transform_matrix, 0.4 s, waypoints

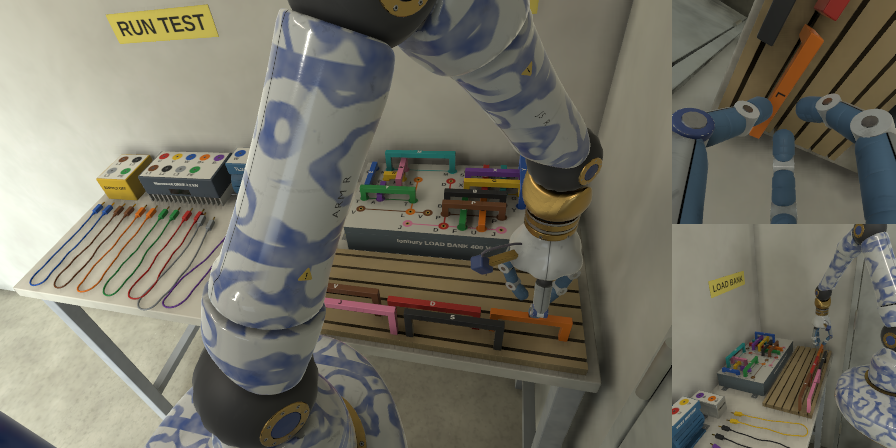R 344 -267 83, 0 -1 -100, 100 -1 0, 21, tips 0 -19 146, 16 10 146, -16 9 146. Base. Camera -96 -185 645, 68 31 -67, 27 -95 -17
matrix: 0.010 1.000 0.004 0.344 1.000 -0.010 -0.011 -0.267 -0.011 0.004 -1.000 0.083; gripper: 0.021; thumb: 0.000 -0.019 0.146; index: 0.016 0.010 0.146; middle: -0.016 0.009 0.146
base: 0.000 0.000 0.000

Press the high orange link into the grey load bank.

matrix: 0.011 1.000 0.004 0.345 1.000 -0.011 -0.011 -0.267 -0.011 0.004 -1.000 0.055; gripper: 0.022; thumb: 0.000 -0.018 0.146; index: 0.016 0.010 0.147; middle: -0.015 0.009 0.146
